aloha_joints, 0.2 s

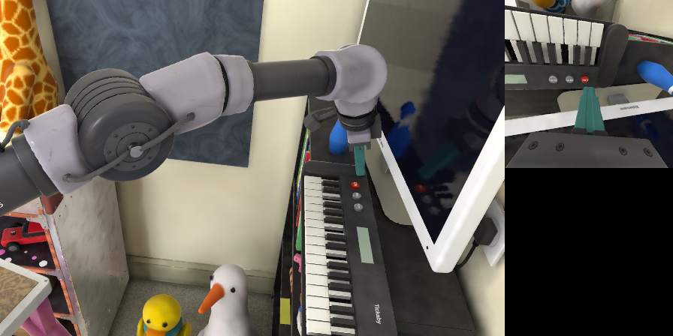R joints -52 66 0 30 -21 74 15, 762 608 83, 22 27 -94, -30 93 20, 0. Camera 765 -139 620, -23 75 -62, 93 35 8
[-0.916, 1.155, -0.002, 0.532, -0.364, 1.294, 0.270, 0.00]

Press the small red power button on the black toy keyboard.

[-0.917, 1.167, 0.001, 0.555, -0.355, 1.252, 0.289, 0.00]
